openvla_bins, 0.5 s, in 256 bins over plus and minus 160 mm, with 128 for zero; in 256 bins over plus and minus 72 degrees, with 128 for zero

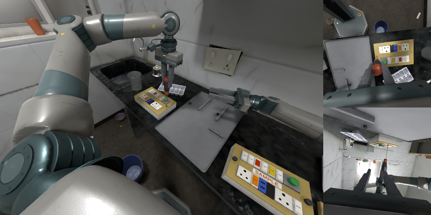R 266 -81 575, -92 -28 28, -39 65 -65, 46. L 30 -127 579, 0 71 71, -72 -49 49, 29. Base. Camera 1388, 0 -71 -71

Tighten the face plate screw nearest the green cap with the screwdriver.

128 128 128 128 128 128 92 128 128 129 128 201 200 39 128 128 128
